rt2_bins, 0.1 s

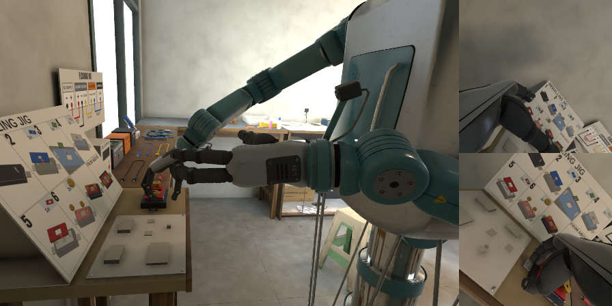R 519 -200 41, 0 0 -100, 99 13 0, 38, tips 15 19 124, 23 71 125, 6 74 125. L 383 103 257, 60 -80 -1, -78 -59 21, 96, tips 15 12 123, 21 -106 124, 4 -106 125. Camera 375 492 347, -4 -97 -25, -100 2 6

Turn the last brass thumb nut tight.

0 136 116 127 127 128 131 150 128 128 128 128 128 128 128 128 128 128 128 128 128 128 128 0 128 128 128 128 128 128 128 128 128
